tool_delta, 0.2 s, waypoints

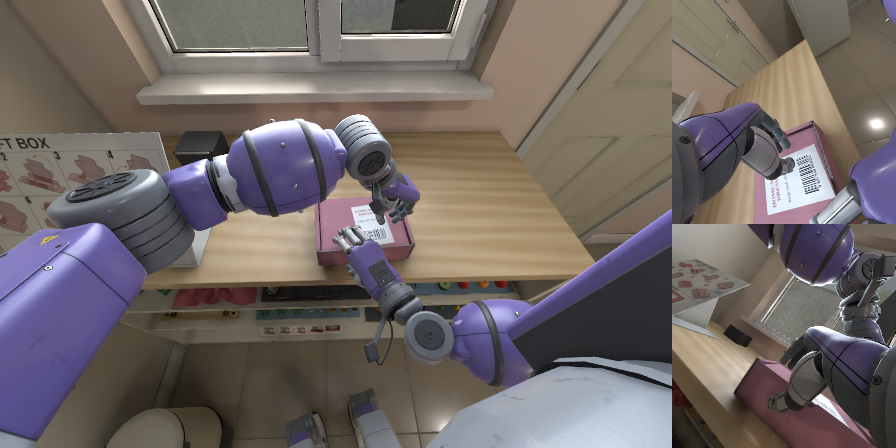R 18 455 250, -37 68 64, -34 -74 58, 54, tips 15 12 125, 21 81 126, 4 81 126, -12 82 121. L 114 419 318, -12 99 4, -94 -10 -34, 16, tips 16 -33 123, 21 -63 124, 4 -64 125, -12 -67 122. Base. Head -18 54. Camera 1389, 0 81 59, 100 0 0

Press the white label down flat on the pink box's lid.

R516510515499494504501t500500500i500500500m500500500r500500500 L521503501503500513509t500506501i500496500m500497500r500500500 B500500500
